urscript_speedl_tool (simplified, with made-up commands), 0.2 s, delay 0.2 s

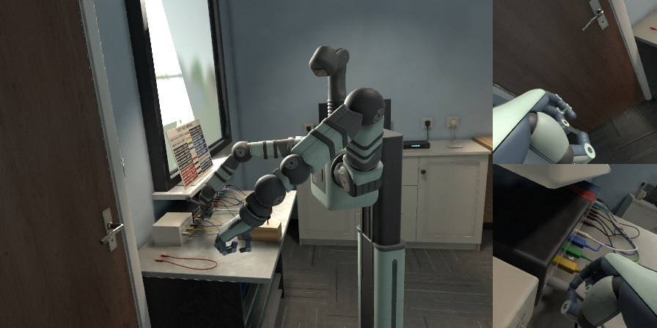R -279 697 1649, -44 89 10, 34 7 94, 0, tips 13 31 91, 16 45 92, 5 37 53, -8 36 47. L -65 433 803, 0 99 17, 100 0 -1, 13, tips 14 -21 91, 14 -58 92, 6 -37 62, -8 -34 56. Base. Camera 739, -2 25 97, 100 8 0

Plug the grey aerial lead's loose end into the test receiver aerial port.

right: speedl(in_tool([-0.026, 0.011, 0.000, 0.00, 0.00, 0.00]), a=5)
right: rq_move(253)
right: set_thumb([-0.003, -0.021, 0.009])
right: set_index([-0.007, 0.023, 0.014])
right: set_middle([0.000, 0.000, 0.007])
right: set_ring([0.000, 0.000, 0.005])
left: speedl(in_tool([0.002, -0.005, 0.001, 0.00, 0.00, 0.00]), a=5)
left: rq_move(211)
left: set_thumb([0.000, 0.000, 0.000])
left: set_index([0.000, 0.000, 0.000])
left: set_middle([0.000, 0.000, 0.000])
left: set_ring([0.000, 0.000, 0.000])
set_base([0.002, 0.000, 0.00])
